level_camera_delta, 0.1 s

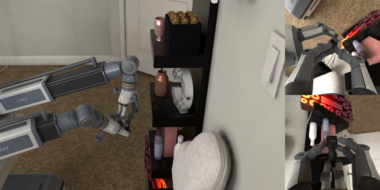R -66 760 995, 57 66 49, -65 0 76, 28, tips 0 -25 145, 12 22 146, -12 17 146. L -62 713 1002, -7 99 -14, 65 15 74, 7, tips 0 12 144, 12 -9 145, -12 -15 146. Camera 967, 0 50 86, 100 0 0

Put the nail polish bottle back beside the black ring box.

R500500500500500500498t500502500i500499500m500499500 L500500500500500500493t500479489i500511495m500523488
